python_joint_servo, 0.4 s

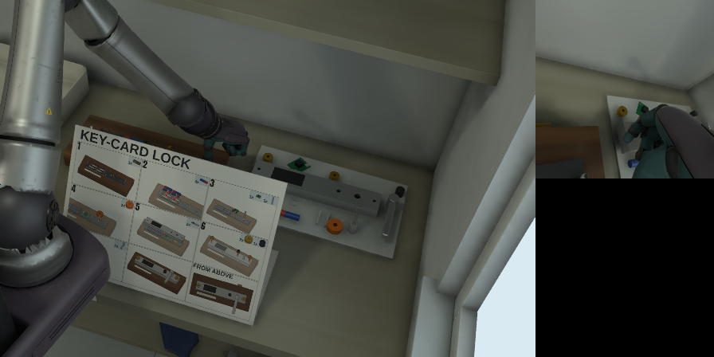R joints -22 49 -36 111 -49 -12 81, 557 -82 894, 0 1 -100, 90 -43 -1, 36, tips 15 12 124, 15 81 125, 6 43 74, -10 40 66, -22 39 60. Torso joints 738. Base. Camera -358 -563 1938, 63 26 -73, 46 -88 9
arm.servo_j([-0.391, 0.850, -0.635, 1.946, -0.849, -0.217, 1.413])
arm.gripper.move(0.036)
arm.move_thumb(0.015, 0.012, 0.124)
arm.move_index(0.015, 0.081, 0.125)
arm.move_middle(0.006, 0.043, 0.074)
arm.move_ring(-0.010, 0.040, 0.066)
arm.move_little(-0.022, 0.039, 0.060)
torso.move(0.738)
base.move(0.000, 0.000, 0.000)

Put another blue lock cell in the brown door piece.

arm.servo_j([-0.292, 0.908, -0.536, 1.762, -0.594, 0.251, 1.623])
arm.move_index(0.015, 0.082, 0.125)
arm.move_little(-0.021, 0.039, 0.060)
